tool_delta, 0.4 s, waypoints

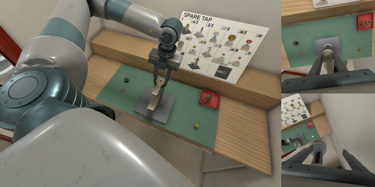R 416 -57 93, 12 99 -7, 54 -12 -83, 128. L 100 503 416, 0 100 0, 91 0 -42, 45. Base. Head 44 56. Camera 719, 0 83 56, 100 0 0

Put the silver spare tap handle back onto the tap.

R500500500 L500500501500501500516 B500500500 E499500
